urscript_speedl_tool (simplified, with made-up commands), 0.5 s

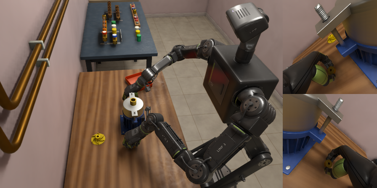R -47 969 1017, 0 100 -1, -99 -1 -13, 22, tips 15 29 125, 25 65 126, 6 65 125, -10 42 56, -22 42 51. L -27 969 696, 1 100 0, 99 0 12, 23, tips 15 -26 124, 24 -64 125, 6 -64 125, -10 -42 56, -22 -42 51. Base. Camera 1772, 1 66 75, 100 -2 0

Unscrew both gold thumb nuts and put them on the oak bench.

right: speedl(in_tool([-0.001, -0.001, 0.010, 0.00, 0.00, 0.00]), a=5)
right: rq_move(237)
right: set_thumb([-0.001, -0.015, 0.004])
right: set_index([0.001, 0.009, 0.002])
right: set_middle([0.000, 0.005, 0.002])
right: set_ring([0.000, 0.000, 0.000])
right: set_little([0.000, 0.000, 0.000])
left: speedl(in_tool([0.000, 0.000, 0.011, 0.00, 0.00, 0.00]), a=5)
left: rq_move(234)
left: set_thumb([0.001, 0.012, 0.004])
left: set_index([0.000, -0.005, 0.001])
left: set_middle([0.001, -0.005, 0.003])
left: set_ring([0.000, 0.000, 0.000])
left: set_little([0.000, 0.000, 0.000])
set_base([0.000, 0.000, 0.000])
